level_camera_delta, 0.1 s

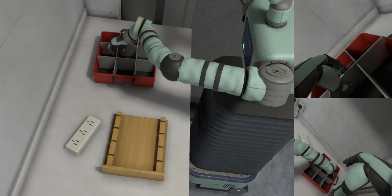R 197 482 837, 0 100 0, -100 0 10, 81, tips 13 -10 103, 18 89 104, 3 90 105. L -74 894 900, -4 100 5, 100 5 -6, 17, tips 13 -25 105, 20 -54 105, 6 -54 106. Base. Camera 964, 5 81 59, 100 -7 0

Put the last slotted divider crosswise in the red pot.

R500500500 L500471500500500500504t500502500i500498500m500498500 B500500500
